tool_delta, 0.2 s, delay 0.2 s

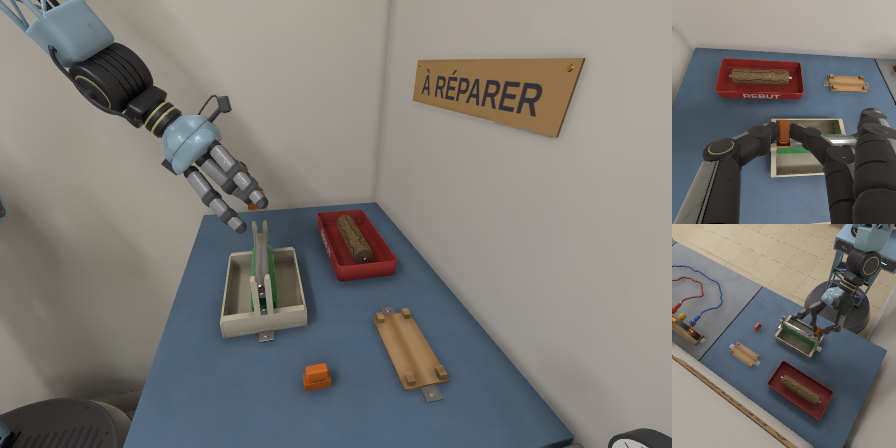R -156 225 553, 70 71 6, 15 -6 -99, 7, tips 0 -16 175, 30 106 171, 0 14 177, -30 95 176. Camera 405, 1 46 89, 100 -2 0

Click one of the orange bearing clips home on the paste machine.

R483486516500500500493t500529484i500503498m500456471r500501500
